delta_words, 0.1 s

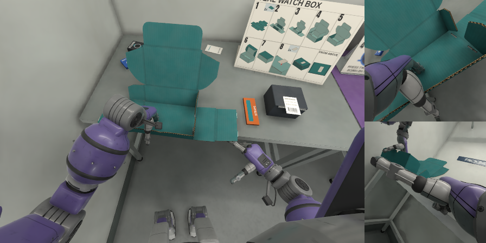R 211 585 205, -43 71 56, -44 -70 56, 41, tips 123 19 41, 29 110 122, 5 40 64, -10 37 59. L -116 511 259, -3 98 -19, -13 -19 -97, 96, tips 16 11 123, 21 -106 124, 5 -106 125, -13 -107 121. Base. Head -6 60. Camera 1389, 0 87 50, 100 0 0

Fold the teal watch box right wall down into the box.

R up 13 away 3 ccw 2t500500500i500501499m500500500r500500500 L down 5 near 1 tipnear 1t499501500i500500500m500497500r500500500 B500500500
